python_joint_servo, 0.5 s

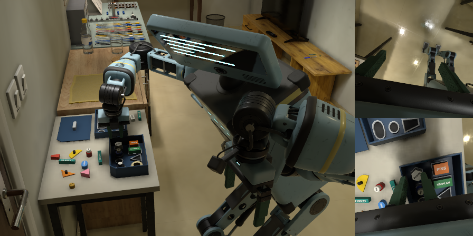R joints 128 63 -99 122 -95 99 -20, 425 -339 858, -5 -24 -97, -98 20 0, 29. L joints 48 117 19 127 133 -100 42, 297 362 1095, 0 0 -100, 0 -100 0, 110. Torso joints 340. Base. Camera 636 839 1641, -32 -80 -52, -93 37 0
right.servo_j([2.227, 1.102, -1.732, 2.134, -1.650, 1.722, -0.342])
right.gripper.move(0.029)
left.servo_j([0.830, 2.036, 0.333, 2.221, 2.319, -1.739, 0.732])
left.gripper.move(0.110)
torso.move(0.340)
base.move(0.000, 0.000, 0.000)

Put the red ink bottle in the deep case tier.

right.servo_j([2.180, 1.027, -1.691, 1.755, -1.570, 1.522, -0.635])
left.servo_j([0.830, 2.034, 0.332, 2.223, 2.317, -1.738, 0.733])
torso.move(0.341)
